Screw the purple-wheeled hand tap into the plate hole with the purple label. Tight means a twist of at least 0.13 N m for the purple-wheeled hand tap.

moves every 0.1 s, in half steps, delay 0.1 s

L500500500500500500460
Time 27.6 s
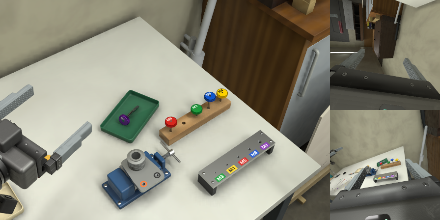C549 R601658385420507559559521578110e684674292 L464628363554507584417489554110e415660257

L504506514500500500460
L510516537499500498460
L517532567497500497500
L522552593491498500500
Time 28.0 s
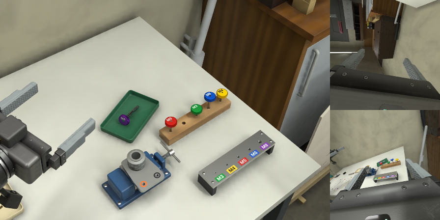C549 R601658385420507559559521578110e684674292 L465629368554507584417490555107e415661260

L523572606483498506460
L524584608472498510460
L522592602464496516500
L520598598459494521500e500460627
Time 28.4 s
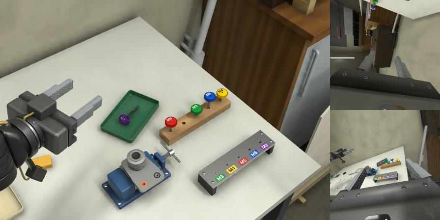C549 R601658385420507559559521578110e684674292 L470643388553520582417494555050e413659277

L518604593455494522500e519472634
L517606591453494523500e539482640
L516610585452494524500e554486640
L516612580452494526500e570490635
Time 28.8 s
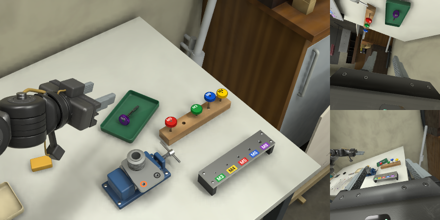C549 R601658385420507559559521578110e684674292 L474664407545550574415498553046e416654302

L518616573452494526500
L517618567454492525500
L515610553461494522500
L513596538471494518500
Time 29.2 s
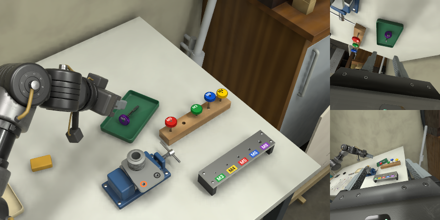C549 R601658385420507559559521578110e684674292 L477686421532576556413501550046e430652326

L508570523482496513500
L506546513490498507500
L502524505
L501510502498498501500
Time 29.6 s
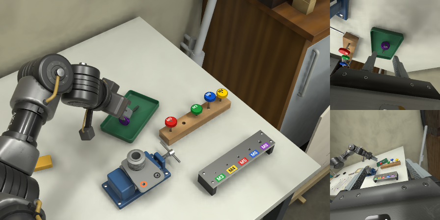C549 R601658385420507559559521578110e684674292 L479699425526584547413500548046e440651336

hold
hold
hold
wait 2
L503516503
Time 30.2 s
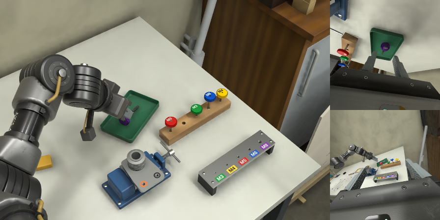C549 R601658385420507559559521578110e684674292 L479700426525585547412500548046e441651337

L505530506500502500500
L509544509
L507544510
L506542508
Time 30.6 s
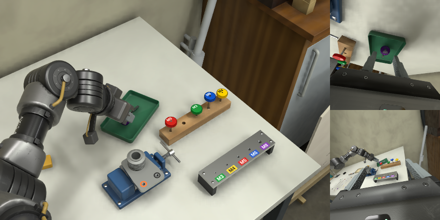C549 R601658385420507559559521578110e684674292 L480706427526585546413500549046e442652337

L504532509
L503522507
L502514505
hold
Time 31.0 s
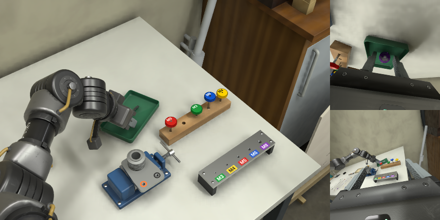C549 R601658385420507559559521578110e684674292 L481712429526585546413500549046e445655338

hold
hold
L499500498500500500460
L500500500500500500460
L500500500500500500460
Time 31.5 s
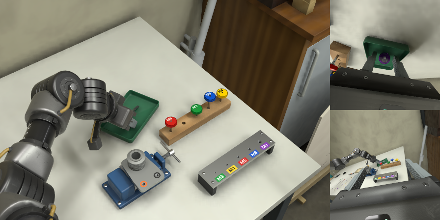C549 R601658385420507559559521578110e684674292 L481712429526585546413500549043e445655338

L500500500500500500471
hold
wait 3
L502484499
L504466498
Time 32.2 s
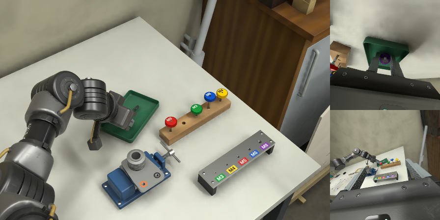C549 R601658385420507559559521578110e684674292 L481712429526585546413500549028e445655338

L510442498498494496500
L520428495496484491500e502488510
L542414490490460474500e507492510
L563406485487436456500e500484511
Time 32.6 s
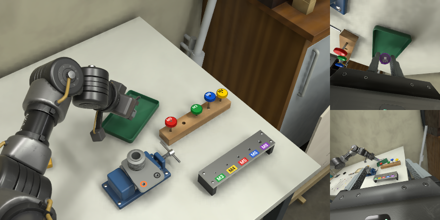C549 R601658385420507559559521578110e684674292 L485699428527584547408508538028e445652339

L580412482482420445500e491468513
L587428479480418441500e487458515
L594444475477418438500e494464516
L595454473476420436500e512484517
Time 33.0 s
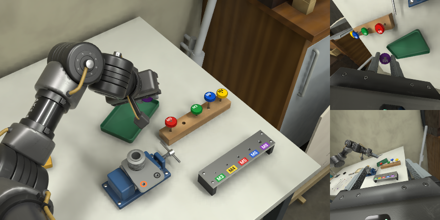C549 R601658385420507559559521578110e684674292 L499685424530580552409541490028e443648341

L598466474475420435500e523496516
L598472474475422435500e533510516
L600478473472422433500e539512518
L599484471472424432500e544520515
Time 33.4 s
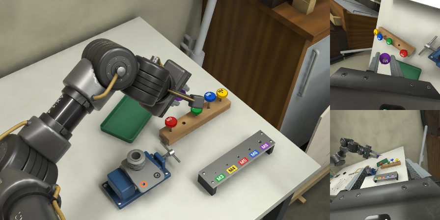C549 R601658385420507559559521578110e684674292 L517678419535575557452566442028e447646344

L600488473472426432500
L600496473471428430500
L598500474471430430500
L598506474468430429500
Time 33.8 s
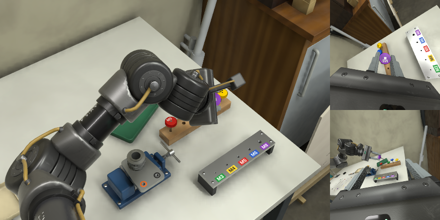C549 R601658385420507559559521578110e684674292 L537677414539569561518559421028e457652346

L596512474467432427500
L590516475468436429500
L573520478472444438500
L558522483478456451500
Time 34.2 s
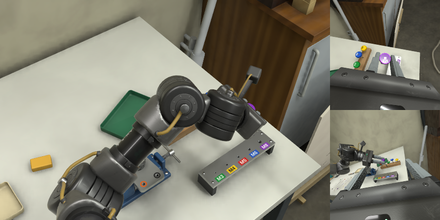C549 R601658385420507559559521578110e684674292 L557680408543563565576515436028e475668342

L539522489485474467500
L523518492493488484500
L509512496
hold
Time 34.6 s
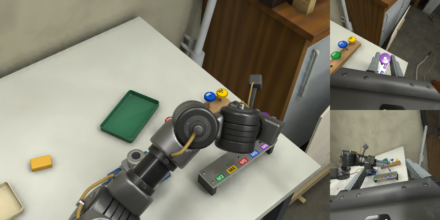C549 R601658385420507559559521578110e684674292 L562683407544561566584499446028e479673337

L502500499502500499500
L500498500
hold
hold
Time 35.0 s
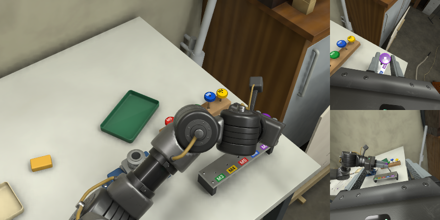C549 R601658385420507559559521578110e684674292 L563683407544560566584498446028e479674337

hold
L503506503495500502500
L507514506491500504500
L509518509489500505500
L509520509490500507500
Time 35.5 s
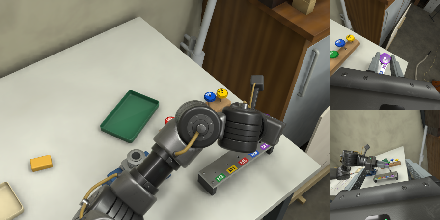C549 R601658385420507559559521578110e684674292 L563686408543564563584498446028e482673338

L505516506494500505500
L503514501
L499512498498500501500
L499510498
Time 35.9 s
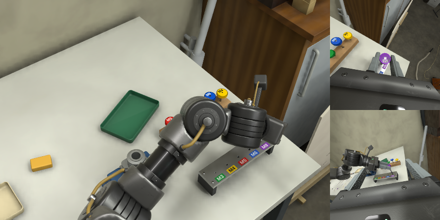C549 R601658385420507559559521578110e684674292 L564688409541567561584498446028e484672339

L500508500
L500506500500502500500
L500504500500516500500
L501500497500530500500
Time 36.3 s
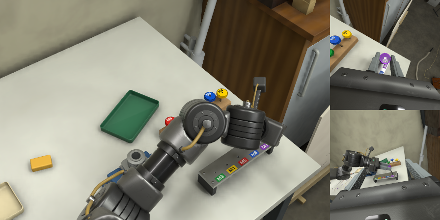C549 R601658385420507559559521578110e684674292 L564690409542568561583498445028e484673339

L501500497500538500500
L501500497500540500500
L501500497500542500500
L501500497500540500500
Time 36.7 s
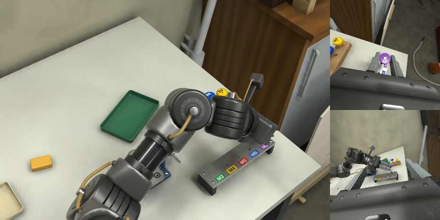C549 R601658385420507559559521578110e684674292 L565690408556567548566497425028e480670341

L501500497500540500500
L501500497500538500500
L499496498500526500500
L500492500
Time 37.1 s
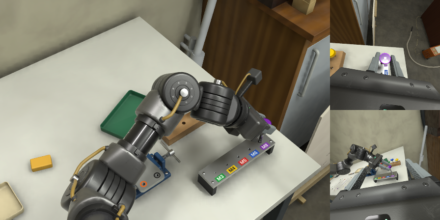C549 R601658385420507559559521578110e684674292 L565690408567567531544497410028e478664345

L500490500
hold
hold
L500490500502500499517
hold
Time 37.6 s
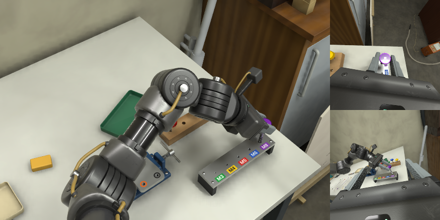C549 R601658385420507559559521578110e684674292 L565690408567568530542498409028e478663346

hold
hold
L497504497498500501500
hold
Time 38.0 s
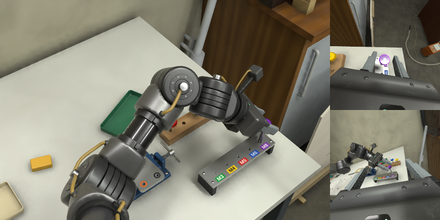C549 R601658385420507559559521578110e684674292 L565688408568567530542498409045e478662346

L498506501481482502500
L501510497449454508500e536462532
L501510497425428514500e548418557
L499508498419412519500e553386568
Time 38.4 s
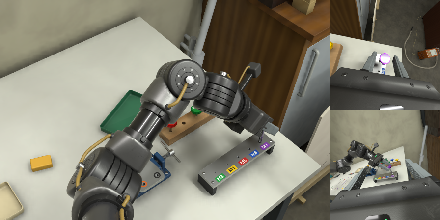C549 R601658385420507559559521578110e684674292 L565690408561575527559481421045e480660348

L496506500425404523500e559372563
L495504498432398524500e574370552
L495502498443410530500e598372537
L494502496458434539500e623374519
